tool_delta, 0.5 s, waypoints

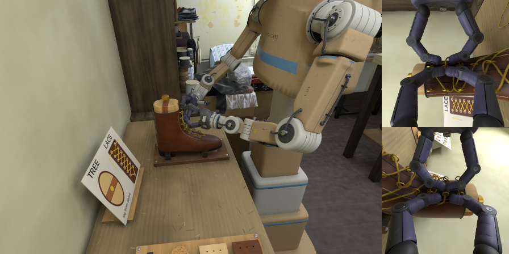R -60 437 851, -37 2 -93, -5 -100 0, 12, tips 0 -15 131, 0 14 130. L -57 437 843, -84 4 54, 5 100 0, 0, tips 0 8 131, 0 -6 132. Base. Camera 642, -2 51 86, 100 5 0

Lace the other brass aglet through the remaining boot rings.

R512500489500500500503t500499500i500502500 L493500486498500496501t500496498i500507496 B500500500
